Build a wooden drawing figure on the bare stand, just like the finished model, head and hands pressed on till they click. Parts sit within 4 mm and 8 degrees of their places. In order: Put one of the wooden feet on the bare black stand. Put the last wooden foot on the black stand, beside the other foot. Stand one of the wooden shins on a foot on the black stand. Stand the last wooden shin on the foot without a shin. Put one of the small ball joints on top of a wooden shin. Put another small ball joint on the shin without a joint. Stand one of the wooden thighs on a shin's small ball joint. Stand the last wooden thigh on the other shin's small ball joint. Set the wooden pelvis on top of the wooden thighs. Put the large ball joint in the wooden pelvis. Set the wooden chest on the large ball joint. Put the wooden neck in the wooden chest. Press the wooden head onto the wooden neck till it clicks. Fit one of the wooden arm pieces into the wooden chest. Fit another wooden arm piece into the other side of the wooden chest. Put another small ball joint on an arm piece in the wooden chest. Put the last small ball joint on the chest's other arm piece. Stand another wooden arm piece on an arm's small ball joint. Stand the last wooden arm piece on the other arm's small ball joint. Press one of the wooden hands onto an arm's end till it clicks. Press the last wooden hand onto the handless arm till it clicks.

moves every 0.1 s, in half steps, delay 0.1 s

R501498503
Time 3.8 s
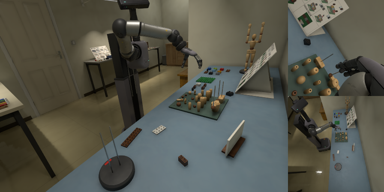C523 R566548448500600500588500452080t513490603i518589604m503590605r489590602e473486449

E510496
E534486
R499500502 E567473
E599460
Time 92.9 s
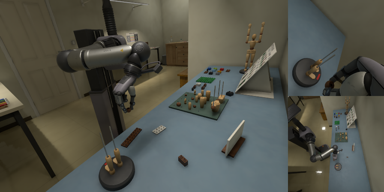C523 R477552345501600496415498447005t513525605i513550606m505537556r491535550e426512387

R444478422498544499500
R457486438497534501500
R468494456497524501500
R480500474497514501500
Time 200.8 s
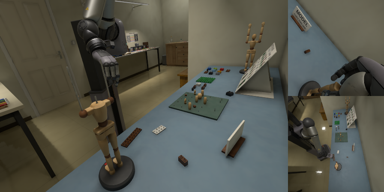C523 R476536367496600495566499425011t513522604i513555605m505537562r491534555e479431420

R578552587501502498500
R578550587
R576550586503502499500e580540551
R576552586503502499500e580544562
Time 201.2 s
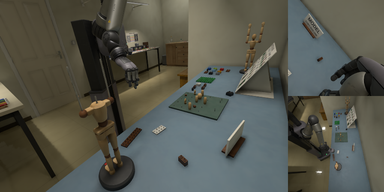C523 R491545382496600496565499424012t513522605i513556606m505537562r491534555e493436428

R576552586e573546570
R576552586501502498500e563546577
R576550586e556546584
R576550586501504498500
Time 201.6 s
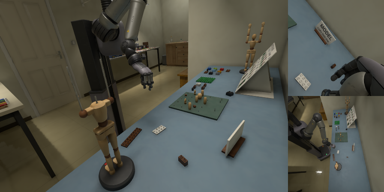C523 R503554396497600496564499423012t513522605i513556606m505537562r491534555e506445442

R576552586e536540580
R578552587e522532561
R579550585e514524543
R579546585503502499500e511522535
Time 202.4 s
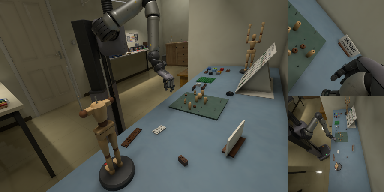C523 R534573429498600498562500422012t513522605i513556606m505537562r491534555e513457461

R583542587e513540521
R583542587e514542508
R580542588503502499500e516548492
R578542587503500497500e519554475
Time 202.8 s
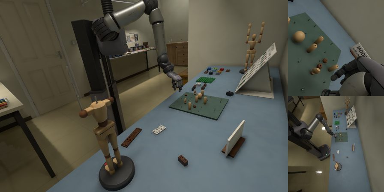C523 R547580443499600499562500422012t513522605i513556606m505537562r491534555e515465464

R576542586e519562465
R568542581e517572464
R557542570e513578469
R542538555501498498500e507568477
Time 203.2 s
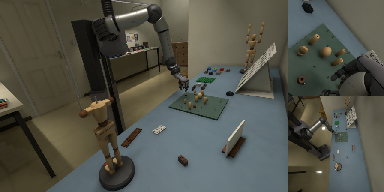C523 R560588458499600500562500422012t513522605i513556606m505537562r491534555e519477458

R529532540e504558484
R516524524e501540492
R506516511
R500508504
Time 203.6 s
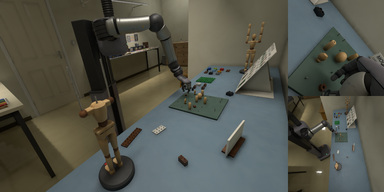C523 R564594463499600500563500422012t513522605i513556606m505537562r491534555e519486456

hold
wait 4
R498500499
hold
hold
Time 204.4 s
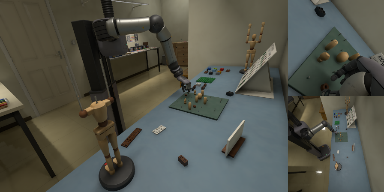C523 R564594463500600500563500422012t513522605i513556606m505537562r491534555e519486456

R498502499
R498508499
R496518498
R496524498
R496522498
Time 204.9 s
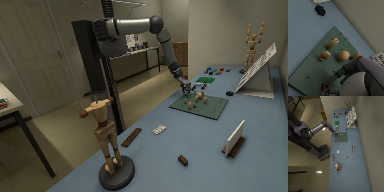C523 R564597463500600500563500422012t513522605i513556606m505537562r491534555e519489456

R497514501
R499506502
hold
hold
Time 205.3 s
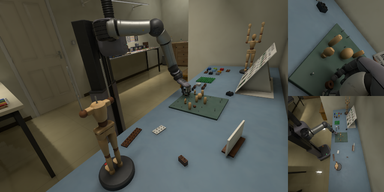C523 R564599463500600500563500422012t513522605i513556606m505537562r491534555e519491456

Ri499501500
Rt499505500i500494500
hold
Rt500505500i501494500
R497502501t500505500i501491499
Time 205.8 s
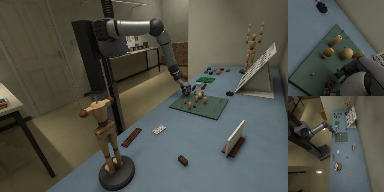C523 R564599463500600500563500422006t513526605i513554606m505537562r491534555e519491456

Rt500505500i501491499
Rt500505500i501491499
Rt500503499i501494498
Rt501506498i502491497m500500498r500500498
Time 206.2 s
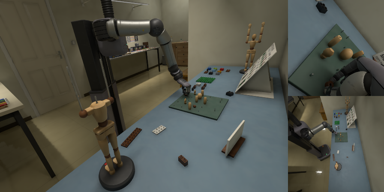C523 R564599463500600500563500422003t512528605i513551607m505537562r491534555e519491456

Rm500500497
R497500503t501508498i502490497r500500497
R497496503m500500497
R498490504
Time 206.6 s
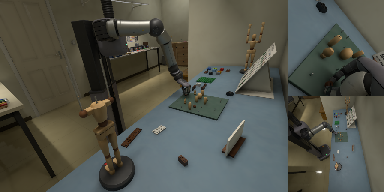C523 R564599463500600500563500422002t513528605i514549606m505537559r491534552e519490456

R500484500m500500497r500500498
R500476500
R500474500
R499478502
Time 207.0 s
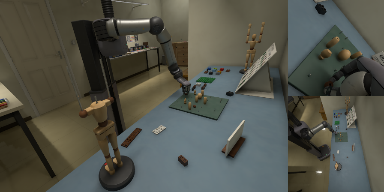C523 R564595463500600500563500422002t513528605i514549606m505537556r491534551e519487456

R499486502i500491498m500500499r500501499
hold
hold
hold
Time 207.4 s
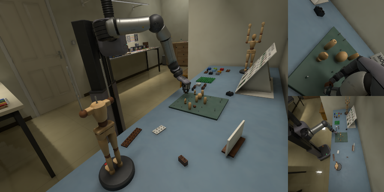C523 R564594463500600500563500422002t513528605i513549607m505537556r491535550e519486455

R496494498
R494488493500502500500
R486478481500508500500
R478470469500512500500
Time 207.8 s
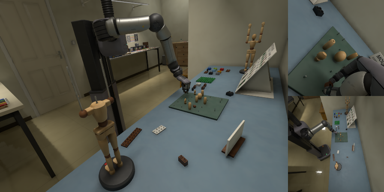C523 R563592461500600500562500421002t513528605i513549607m505537555r491535550e519483454

R465462450500516500500
R456456434498520499500
R445454418498522499500
R439456409500522500500
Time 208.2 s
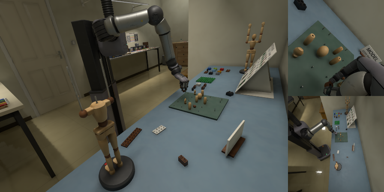C523 R556585450501600500552499415002t513528605i513549607m505537555r491535550e518474448

R434458405500518500500
R433460402500516500500
R433462402498514499500
R433462402500514500500
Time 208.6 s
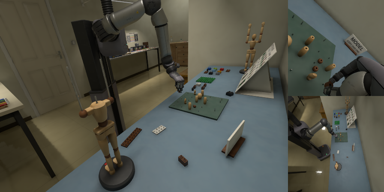C523 R544577432501600500543499410002t513528605i513549607m505537555r491535550e514464437

R432462404500514500500
R432462404500514500500
R432462404497514501500
R434460405497514501500
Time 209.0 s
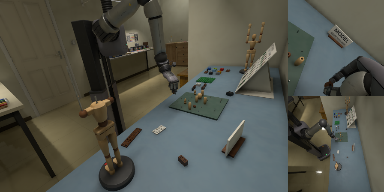C523 R532571414501600500535499406002t513528605i513549607m505537555r491535550e506455426

R434460405498514499500
R431458406498514499500
R427456411500516500500
R425452416498518499500
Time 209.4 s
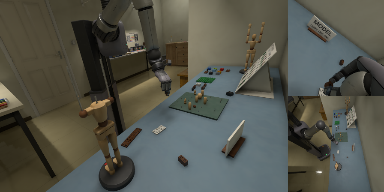C523 R519563396502600499526499403002t513528605i513549607m505537555r491535550e495448416

R420450423498520499500
R418448426497522501500
R417446430499522502500
R417444430499524502500
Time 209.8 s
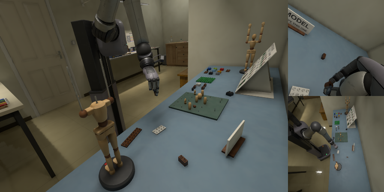C523 R504554382502600498513498401002t513528605i513549607m505537555r491535550e482439413

R415444429500524500500
R415444429498524499500
R415444429497524501500e458464513
R415444429497524501500e469468517
